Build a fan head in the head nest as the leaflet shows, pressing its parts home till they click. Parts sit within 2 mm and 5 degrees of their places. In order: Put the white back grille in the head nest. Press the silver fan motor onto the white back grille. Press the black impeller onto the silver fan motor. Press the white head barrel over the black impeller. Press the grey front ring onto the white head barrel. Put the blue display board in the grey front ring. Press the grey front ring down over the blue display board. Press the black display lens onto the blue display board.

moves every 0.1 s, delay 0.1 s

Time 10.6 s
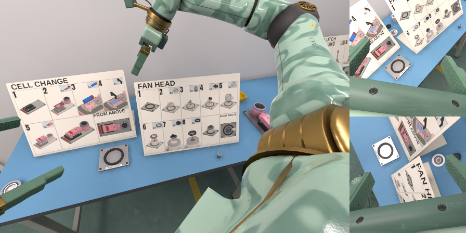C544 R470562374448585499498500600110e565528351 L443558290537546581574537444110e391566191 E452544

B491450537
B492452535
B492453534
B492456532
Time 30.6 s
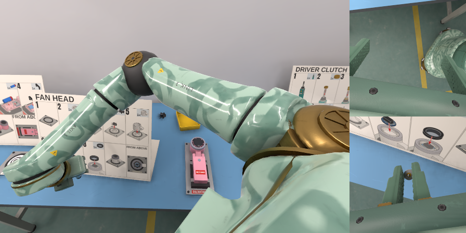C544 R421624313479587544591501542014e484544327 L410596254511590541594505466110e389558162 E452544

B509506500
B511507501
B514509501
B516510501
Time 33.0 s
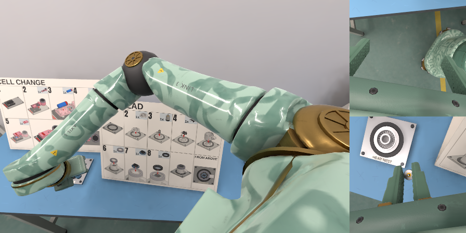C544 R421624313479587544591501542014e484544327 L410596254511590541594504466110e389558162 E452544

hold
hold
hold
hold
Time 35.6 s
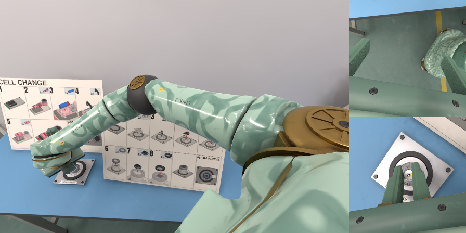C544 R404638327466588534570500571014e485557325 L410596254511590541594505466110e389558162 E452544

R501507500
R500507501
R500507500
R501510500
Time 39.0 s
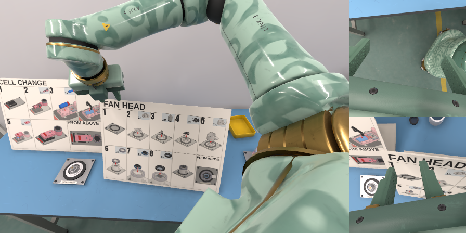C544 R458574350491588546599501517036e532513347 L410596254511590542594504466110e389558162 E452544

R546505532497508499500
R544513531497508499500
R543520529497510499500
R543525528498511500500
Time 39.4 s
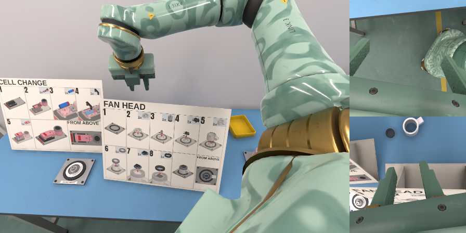C544 R477577363498591542600500505036e551519349 L410596254511590542594504466110e389558162 E452544

R543528526498512500500e533519499
R542529524499513500500e529516497
R540530523499514500500
R540532522499515500500
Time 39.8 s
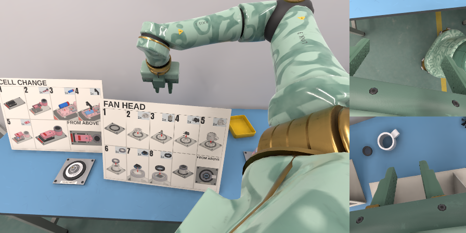C544 R495589375505592539599500486036e564527348 L410595254511590542594505466110e389558162 E452544

R541534521500515500500
R541534519501515500500
R541534517501515499500
R540534515501514499500
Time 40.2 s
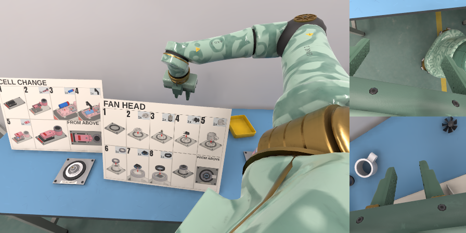C544 R513604384514592537593500464036e574536346 L410595254511590542594505466110e389558162 E452544

R541535513502514499500
R542535509504513498500e514517492
R541534504505511497500
R538532501505509497500
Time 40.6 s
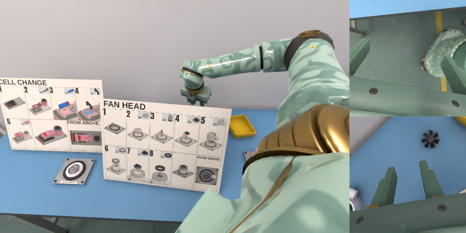C544 R531620389524590536584500446036e580543343 L410596254511590541594505466110e389558162 E452544

R529527498505506497500
R520521497504503498500
R511512498
hold
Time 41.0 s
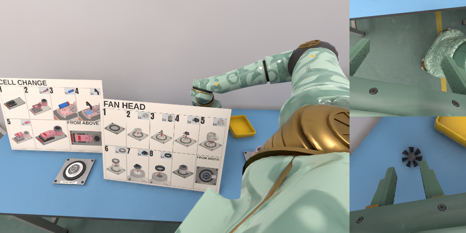C544 R542630388530587540580500440036e582545342 L410596254511590541594504466110e389558162 E452544

hold
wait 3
R499499500
hold
hold
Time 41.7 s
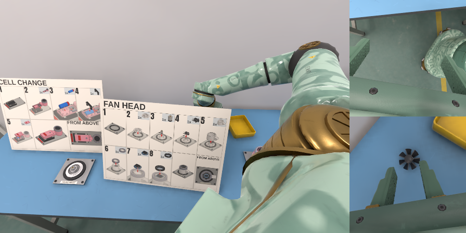C544 R543631388530587540580500440036e582545342 L410596254511590541594505466110e389558162 E452544

hold
R503506503500501499500
R506513506
R507516507
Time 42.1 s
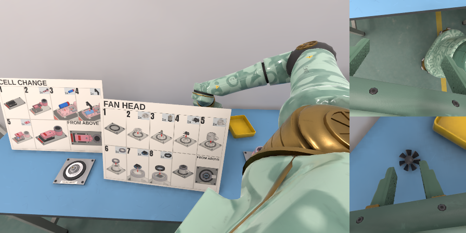C544 R544634390531586540579500439036e580545343 L410596254511590541594505466110e389558162 E452544

R507516508
R507517508
R507517508
R505512505
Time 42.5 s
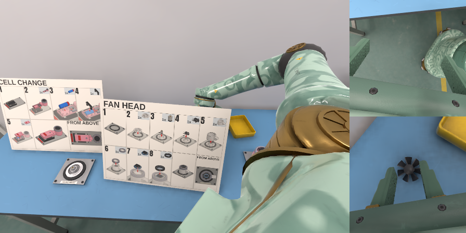C544 R547641393531586540579499439036e578546344 L410596254511590541594505466110e389558162 E452544

R502506502
hold
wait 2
R501500500500500500464
hold
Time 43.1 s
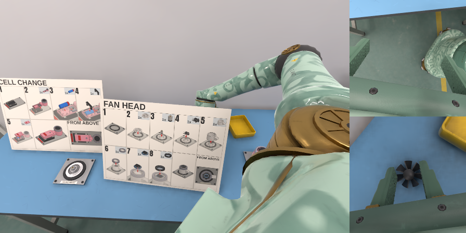C544 R547643394531586540580500439036e576547345 L410596254511590541594505466110e389558162 E452544

hold
R500499500
hold
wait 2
R497488500
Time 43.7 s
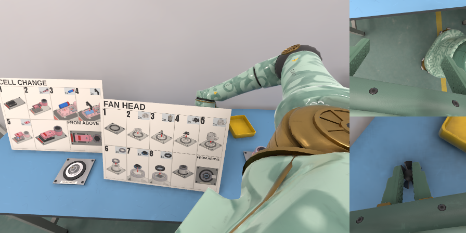C544 R548643394531586540580499439016e576547345 L410596254511590541594505466110e389558162 E452544

R493475500500499501500
R482464499499497502500
R472459497498496502500
R466457495497494501500
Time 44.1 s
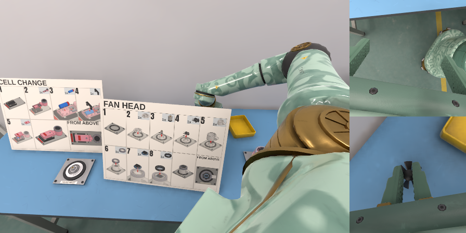C544 R543634394528587540581501441016e580545343 L410596254511590541594505466110e389558162 E452544

R464458492497493501500
R463459489498493501500
R463459487499492500500
R463461486499492500500
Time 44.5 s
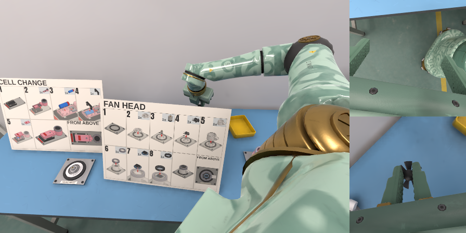C544 R528616391523589539586501449016e578542344 L410596254511590541594505466110e389558162 E452544

R463462484499491500500
R463463482499491500500
R463463481500491500500
R463464479500490500500e477481508
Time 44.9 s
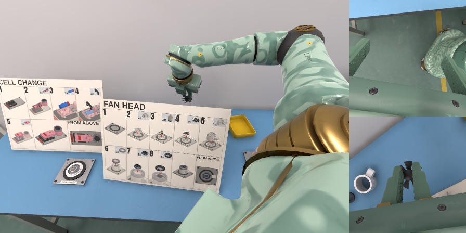C544 R510597383517589541592500462016e570536348 L410596254511590541594505466110e389558162 E452544

R462466478500490500500e474477505
R462467477500490500500e471478505
R462469476500490499500e471481504
R462471474500489500500
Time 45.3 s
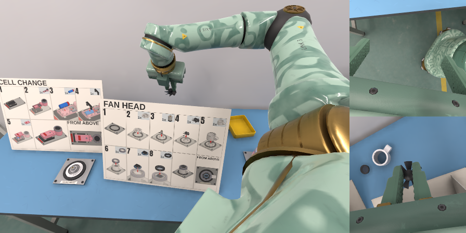C544 R493582373510589544597500476016e557526350 L410596254511590541594505466110e389558162 E452544

R461473473501489500500
R460476471501489500500
R460481469501488500500
R458488466501487500500
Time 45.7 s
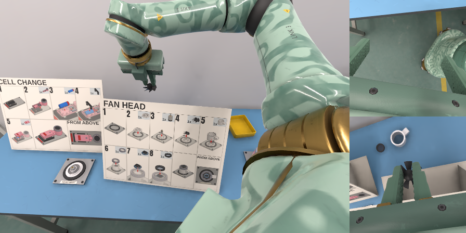C544 R478572363504589546600500491016e547520350 L410595254511590541594505466110e389558162 E452544

R458496465502487500500
R459507467502488501500
R460517468502488501500
R461526472501489501500
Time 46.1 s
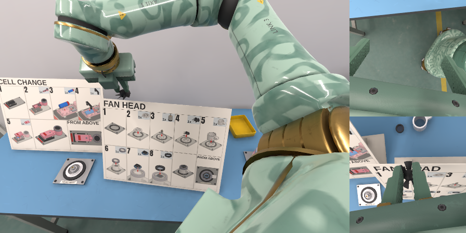C544 R458571346495587549599500512016e524517347 L410595254511590541594505466110e389558162 E452544

R462532476501490501500
R462536481501490501500
R463539484500490501500
R464541486500491501500
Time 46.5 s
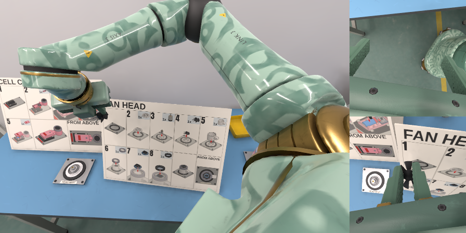C544 R441585336487586549596499527016e508526343 L410595254511590541594505466110e389558162 E452544

R464540489500492502500
R464541490500492501500
R465541492500492501500
R465543493500492501500
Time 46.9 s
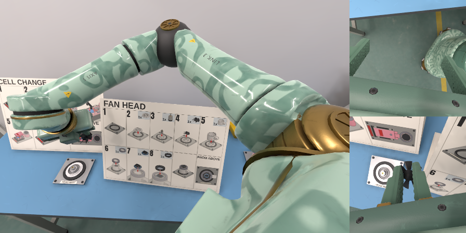C544 R427600331482586547593499537016e498535339 L410595254510590541594505466110e389558162 E452544

R465543494500493501500e477525480
R467541495500493501500e477522477
R470538496499494502500
R476532498499495502500
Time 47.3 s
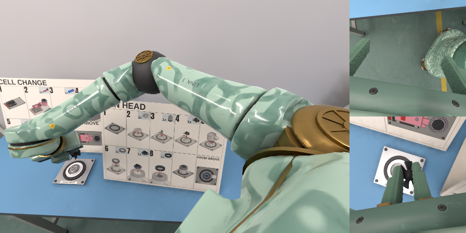C544 R410621328477587544588499548016e485551327 L410596255511590541594505466110e389558162 E452544

R483525500500496501500
R492513501
R498505501
hold
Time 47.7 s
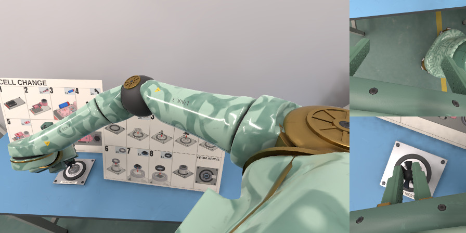C544 R404630327474587543586500552016e482556323 L410596254511590541594504466110e389558162 E452544

hold
hold
hold
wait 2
R501499501
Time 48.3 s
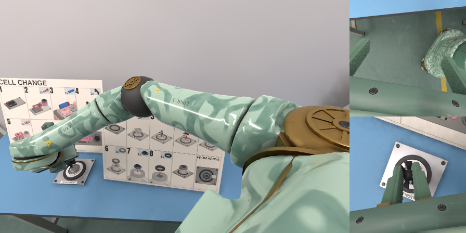C544 R404630327474586543586500552016e482556323 L410596254511590541594505466110e389558162 E452544

hold
hold
hold
R500503498
R501506497500499500500
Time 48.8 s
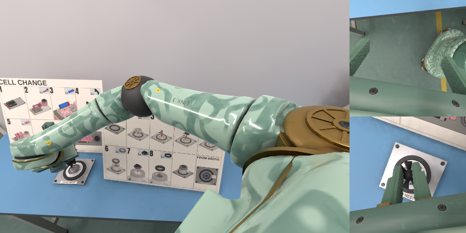C544 R404630328474586543586500551016e483556323 L410596254511590541594505466110e389558162 E452544

R501507498
R500507500
R500506500
R501506499
